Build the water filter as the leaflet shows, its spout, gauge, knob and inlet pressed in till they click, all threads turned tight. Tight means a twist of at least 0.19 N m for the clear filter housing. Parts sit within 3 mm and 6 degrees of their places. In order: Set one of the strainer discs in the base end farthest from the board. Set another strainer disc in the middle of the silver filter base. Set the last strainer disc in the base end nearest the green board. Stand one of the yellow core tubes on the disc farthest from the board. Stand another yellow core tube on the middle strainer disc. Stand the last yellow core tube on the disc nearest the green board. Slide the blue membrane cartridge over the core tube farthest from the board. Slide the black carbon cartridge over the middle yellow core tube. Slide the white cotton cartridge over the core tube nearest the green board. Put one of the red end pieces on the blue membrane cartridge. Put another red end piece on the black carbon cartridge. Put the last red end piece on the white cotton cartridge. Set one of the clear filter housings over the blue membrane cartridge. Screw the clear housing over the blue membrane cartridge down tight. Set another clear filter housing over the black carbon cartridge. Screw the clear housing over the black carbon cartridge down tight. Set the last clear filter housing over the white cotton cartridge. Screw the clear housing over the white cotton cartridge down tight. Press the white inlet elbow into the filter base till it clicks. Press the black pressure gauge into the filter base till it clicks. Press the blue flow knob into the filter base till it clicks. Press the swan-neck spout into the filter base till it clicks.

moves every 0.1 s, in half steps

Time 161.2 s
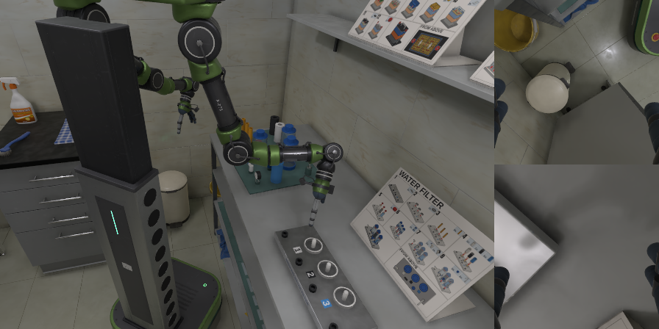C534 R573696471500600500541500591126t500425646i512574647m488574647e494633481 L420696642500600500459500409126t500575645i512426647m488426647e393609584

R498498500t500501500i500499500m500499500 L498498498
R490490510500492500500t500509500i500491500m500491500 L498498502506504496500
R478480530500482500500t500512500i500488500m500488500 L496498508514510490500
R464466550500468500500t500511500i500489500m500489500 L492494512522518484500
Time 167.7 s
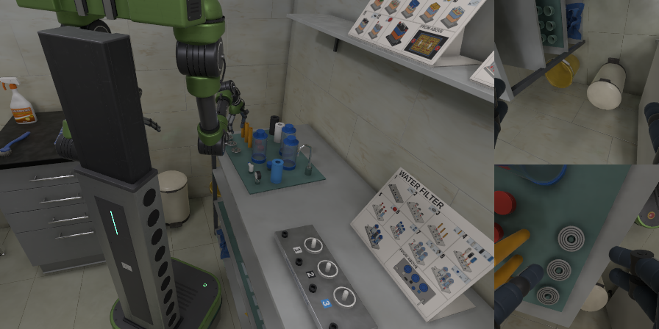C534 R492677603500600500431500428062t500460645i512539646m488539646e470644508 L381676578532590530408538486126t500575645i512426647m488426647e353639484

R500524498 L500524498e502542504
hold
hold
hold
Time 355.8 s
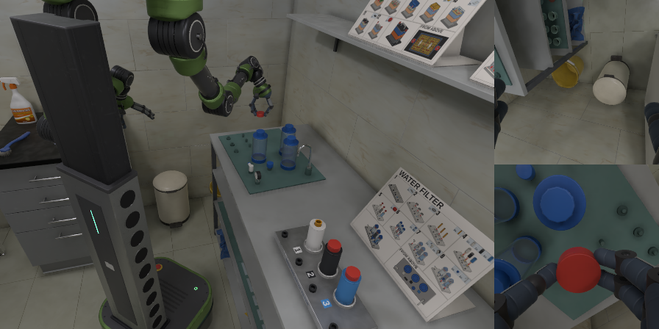C534 R522655603500600500405500530030t500477645i512524646m488523646e475612528 L376658578535590527408538494126t500575645i512426647m488426647e340624487

R534506370500514500500
R536506356500516500500
R536506350500518500500
R536506350500518500500
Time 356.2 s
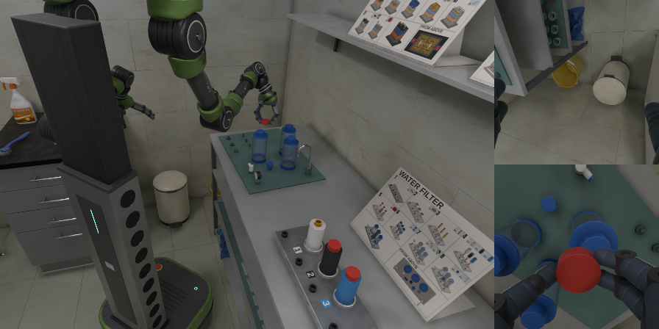C534 R529656581500600501408500539030t500477645i512524646m488523646e474622513 L376658578535590527408537494126t500575645i512426647m488426647e340624487

R536506352500518500500
R536506352498518500500
R536506352498518500500
R536506352498516500500
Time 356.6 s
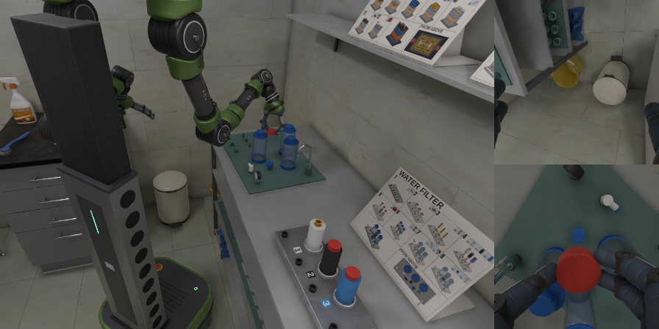C534 R535657558500600501412500547030t500477645i512524646m488523646e472628499 L376658578535590527408537494126t500575645i512426647m488426647e340624487

R536506352498516500500
R536506350498516500500
R534506350498518500500
R534506352500518500500
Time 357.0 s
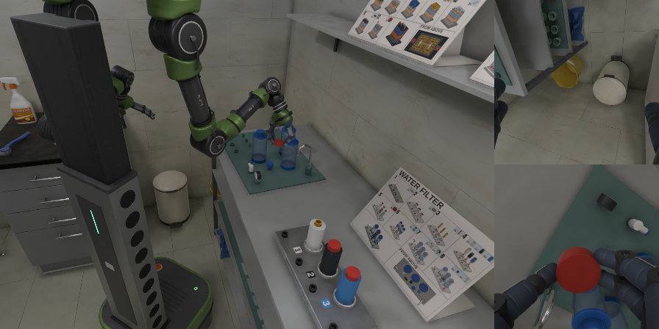C534 R541658535499600500417499555030t500477645i512524646m488523646e468631487 L376658578535590527408537494126t500575645i512426647m488426647e340624488

R536506352500518498500
R536506352498518498500
R536506352498518498500
R534506352498518500500
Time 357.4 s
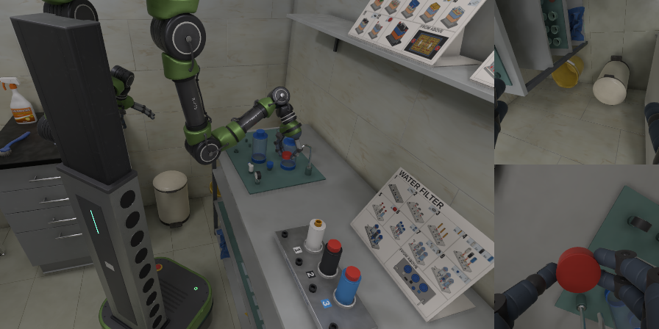C534 R547659512500600501422499563030t500477645i512524646m488523646e464633479 L376658578535590527407537494126t500575645i512426647m488426647e340624488

R534506352498516500500
R534506352498516500500
R536506352498516498500
R536506352500518498500
